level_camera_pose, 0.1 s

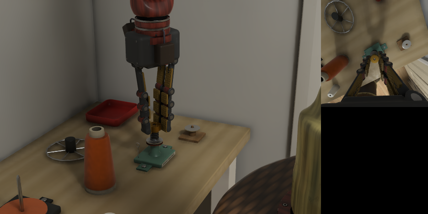R -18 415 947, 0 100 0, 81 0 58, 24. Base. Camera 496, -1 38 93, 100 1 0
R495604487500600500581500558024 B500500500

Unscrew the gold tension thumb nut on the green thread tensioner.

R495604487500600500575500566000
